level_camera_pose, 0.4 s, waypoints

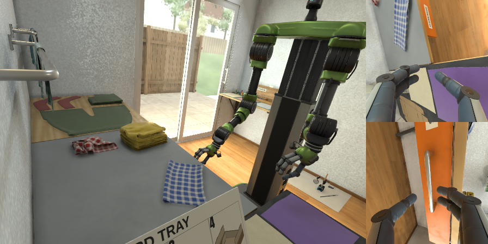R 168 631 1010, -75 38 -55, -30 -93 -22, 40, tips 0 -29 145, 12 28 147, -12 28 147. L 464 425 650, -66 74 -14, 72 67 14, 30, tips 0 24 146, 12 -23 147, -12 -23 147. Base. Camera 1382, 4 36 93, 99 -12 0
R542658503425538445470407478040t500500500i500500500m500500500 L616606413434574486572567514030t500500500i500500500m500500500 B500500500

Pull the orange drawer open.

R534660495426538445470407478040 Li500499500
